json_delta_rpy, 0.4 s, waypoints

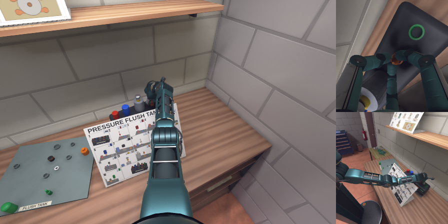R 798 98 167, 38 22 -90, -78 -45 -44, 12, tips 0 -10 150, 14 8 152, -14 8 152. Base. Camera 112 0 744, 71 0 -70, 0 -100 0

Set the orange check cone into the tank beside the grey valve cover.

{"arm": {"position": {"x": 0.1, "y": 0.1, "z": -0.6}, "rotation": {"roll": 0.0, "pitch": 0.0, "yaw": -0.7}, "grip": 0.33, "thumb": {"thumb_x": 0.0, "thumb_y": -22.2, "thumb_z": 2.5}, "index": {"index_x": 14.7, "index_y": 8.7, "index_z": 0.4}, "middle": {"middle_x": -15.8, "middle_y": 8.8, "middle_z": 0.3}}, "base": {"forward": -0.1, "left": 0.0, "turn_left": 0.0}}
